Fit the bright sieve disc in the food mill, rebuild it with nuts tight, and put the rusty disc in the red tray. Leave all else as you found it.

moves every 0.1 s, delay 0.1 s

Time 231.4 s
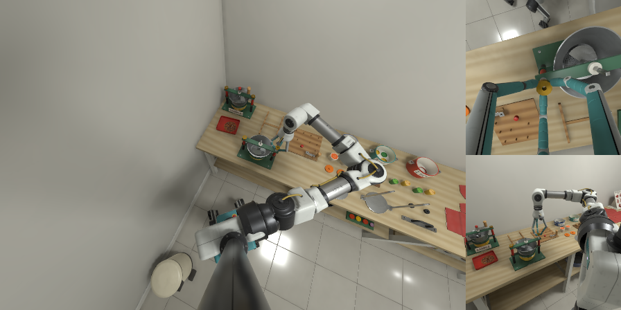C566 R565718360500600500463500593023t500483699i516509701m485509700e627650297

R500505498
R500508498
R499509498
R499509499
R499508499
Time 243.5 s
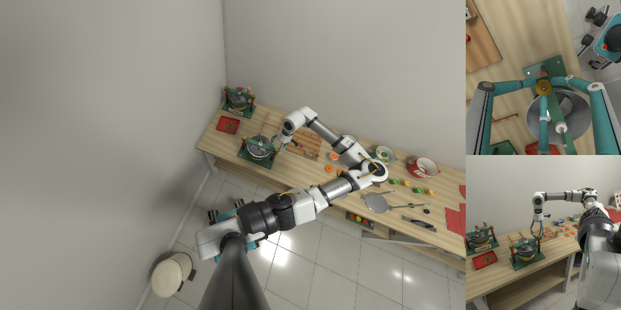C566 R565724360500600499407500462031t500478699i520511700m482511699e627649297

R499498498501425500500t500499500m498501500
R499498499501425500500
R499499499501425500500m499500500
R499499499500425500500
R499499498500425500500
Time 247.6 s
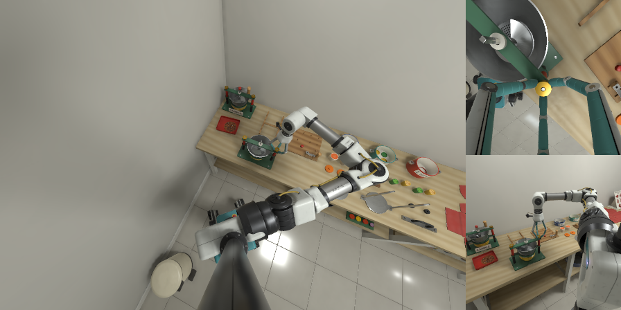C566 R565724360500600500598500479023t500482699i516508699m484509699e627648296

R499498498500575500500
R499498498500575500500t500511497i483495495m515491495
R498498498500575500500t500509498i486496496m512492496
R498498498500575500500m513492496
R498498498500575500500m513492495
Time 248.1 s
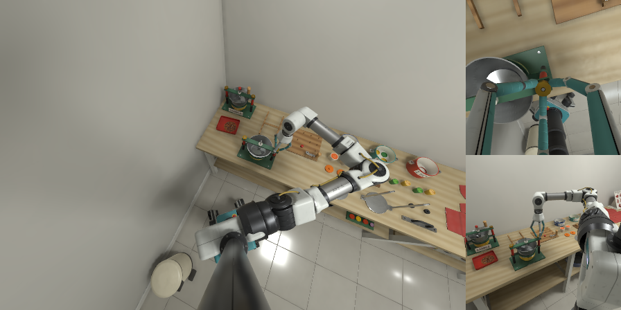C566 R565724360500600500525500403024t500482699i515509700m483509699e627648296

R498498498500575500500i484496495m514491495
R498498498500575500500t500511497i483495495m516490494
R498498499500575500500t500509497i485496495m513492495
R498499499500575500500t500510497i484495495m515491494
R498499499500575500500t500511496i482494494m517490493
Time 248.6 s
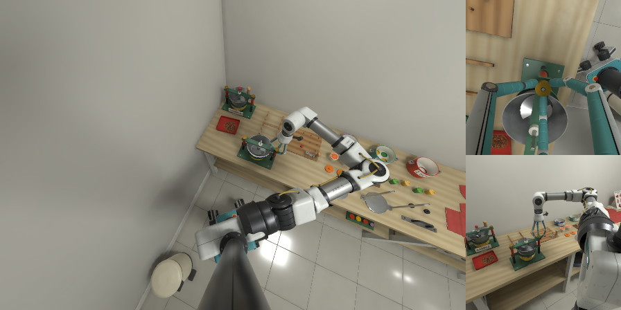C566 R565724360500600500425500434024t500482699i515509700m483509699e627648297

R498498499500576500500t500513496i480493493m519489493
R499498499500576500500
R499498499500571500500m518489493
R499498500500550500500t500510497i483495494m515491494
R499498500500527500500t500508498i485497496m513492496
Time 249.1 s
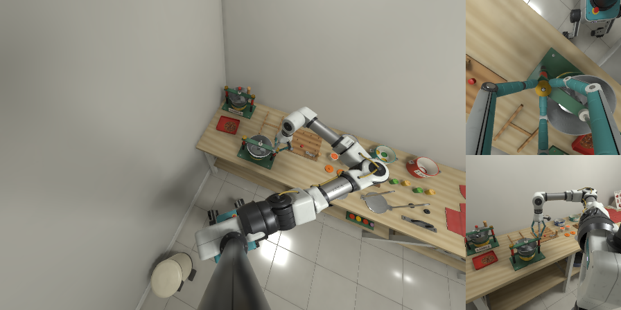C566 R565724360500600500411500546023t500483699i515509700m483509699e627648297

Rm513492495
Rt500510497i483495495m515491494
Rt500511496i482494493m517490493
Rt500509497i485495495m514492495
Rt500503500i495499499m505497499
R499498499500495500500t500499500i501501500m499500500
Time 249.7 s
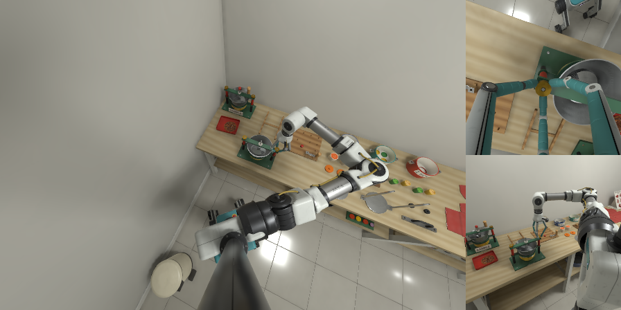C566 R565724360500600500419500559024t500482699i515509700m483509699e627648297

R499498499500474500500t500499500i501501500m499501500
R499499499500451500500t500498500i501501500m498501500
R499499499501433500500t500498500i502501500m498502500
R499499499501427500500t500497500i503502500m497502500
R499499499500425500500i503502500m499501500
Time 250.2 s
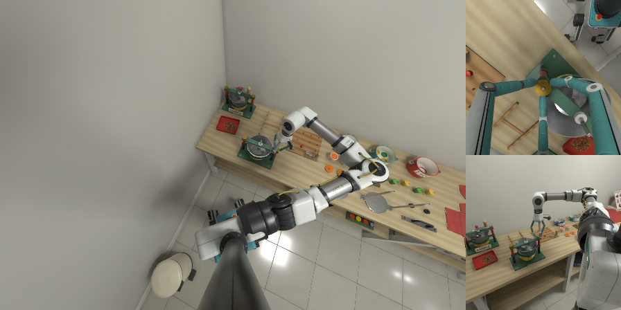C566 R565724360500600500400500506030t500479699i518511700m480511700e627648297

R499499498500425500500
R499499499500425500500i501500500
R499498499501425500500
R499498498501424500500e502501498
R499498499500424500500
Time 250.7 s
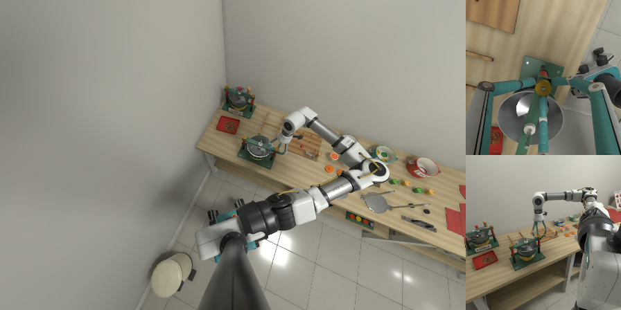C566 R565724360500600500460500409034t500477700i520512700m480511700e627648297

R499499499500425500500
R499499499500425500500
R499499499501425500500
R499498498501425500500
R499498499501425500500
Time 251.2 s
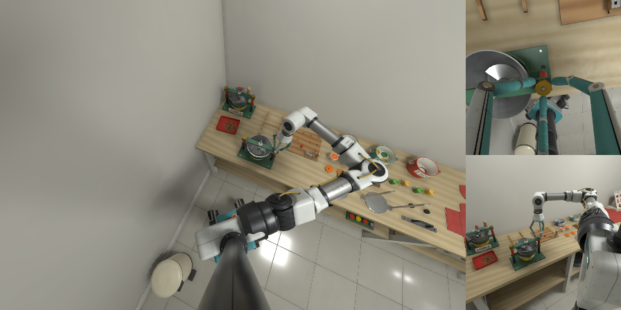C566 R565724360500600500555500417034t500477700i520512700m480511700e627649297

R499498499500425500500
R499499499500425500500
R499499498500425500500
R499499498500425500500
R499498498500425500500
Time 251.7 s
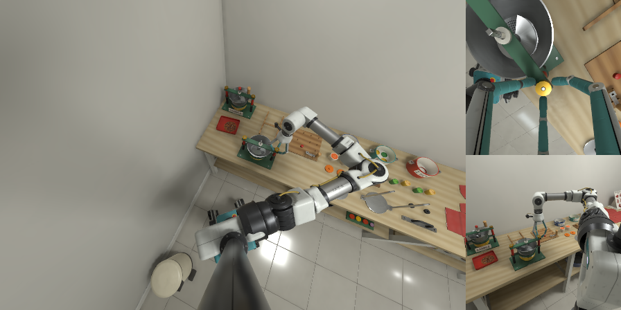C566 R565724360500600500599500512034t500477700i520512700m480511700e627649297

R499499499500425500500
R499499499500425500500
R499499499500424500500
R499498499500424500500
R499498499500425500500
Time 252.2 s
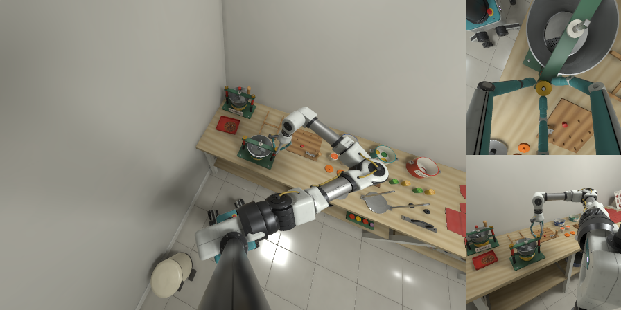C566 R565724360500600500522500597034t500477700i520512700m480511700e627649297

R499498499500429500500
R499499499500450500500
R499499499500473500500
hold
hold
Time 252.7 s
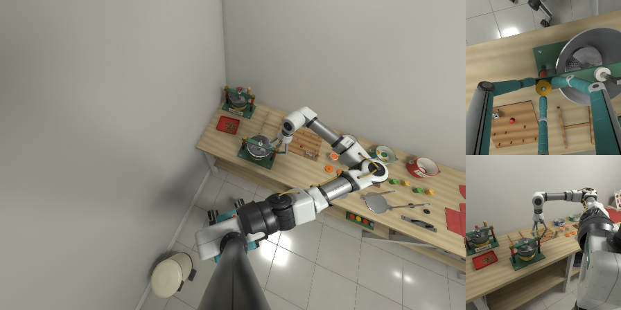C566 R565724360500600500458500591034t500477700i520512700m480511700e627649297

hold
Rt500503500i497498500m503499500
Rt500505500i495497500m505498500
R499498499500501500500t500505500i495497500m505498500
R499498499500505500500t500505500i495497500m505497500
R499499499500525500500t500503499i496497498m504498499
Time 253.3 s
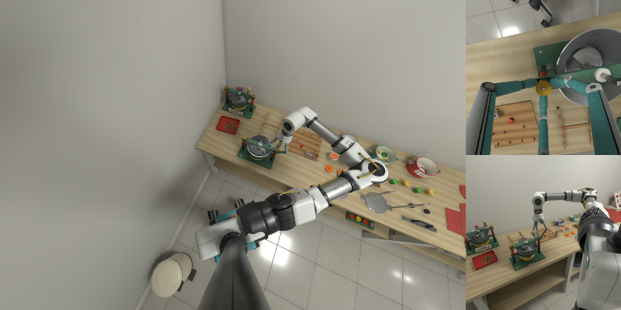C566 R565724360500600500458500591026t500481700i517510701m483510700e627649297

R499499499500549500500t500508497i489494495m510494496
R499499499500566500500t500513495i482491493m515490493
R499498499501573500500i483492494m514490494
R499498499501575500500t500510497i486494495m510493496
R499498499500575500500m511494496
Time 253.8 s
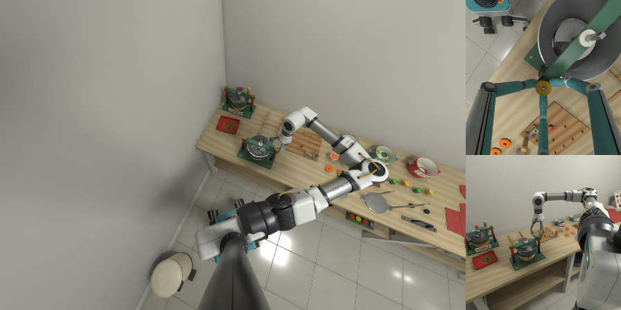C566 R565724360500600500533500595023t500482699i516509699m485509699e627649297

R499498499500575500500i486493495
R499498499500575500500m512493496
R499498499500575499500t500511497i485492495m513492496
R499498499500575500500t500512496i483491494m515491494
R499498499500575500500t500514495i481490493m516491493
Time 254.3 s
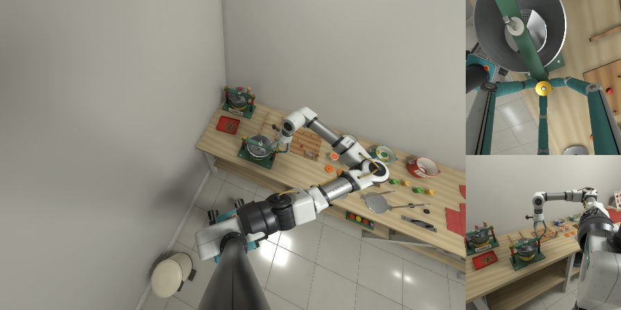C566 R565724360500600500599500513024t500482699i516509699m485509699e627648297

R499498499500575500500
R499498499500575500500m517491494
R499498499500575500500
R500498499500575499500
R500498498500575499500
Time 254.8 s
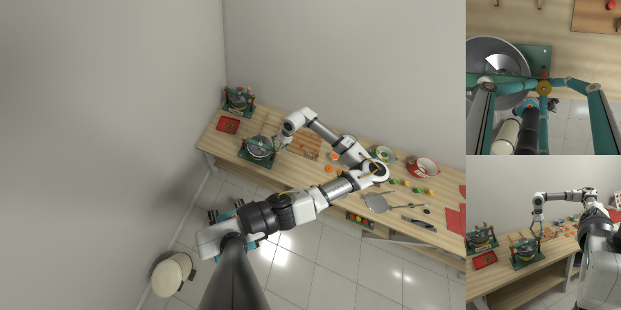C566 R565725360499600500556500417023t500482699i516509699m485509699e627648297

R500498498500575500500
R500498498500575500500e501500499
R499498498500575500500
R499498498500575500500
R499498498500576500500
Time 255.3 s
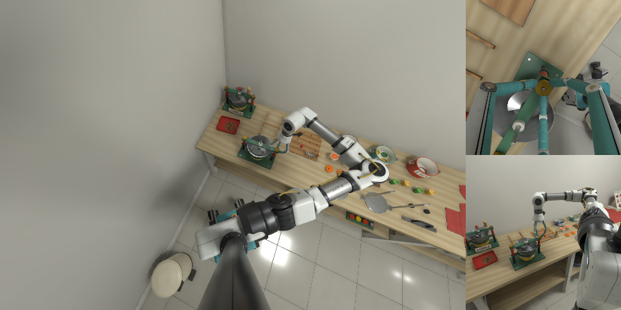C566 R565725360500600500442500419023t500482698i515509699m484509699e627648296

R499498498500576500500
R499498498500575500500
R499498498500575500500t500513496i482489493m518492493
R499498498500575500500
R499498498500571500500
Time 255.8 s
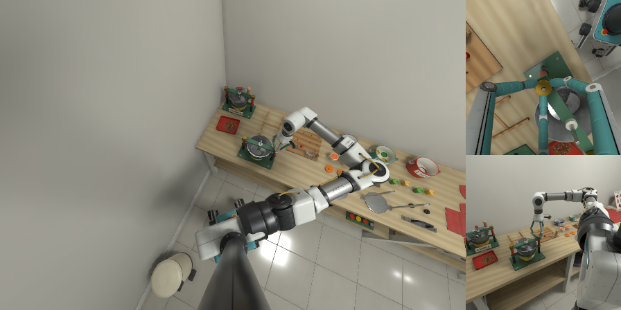C566 R565725360500600500400500505023t500482698i516509699m485509699e627648296

R498498498500550500500
R498498499500527500500
hold
hold
hold
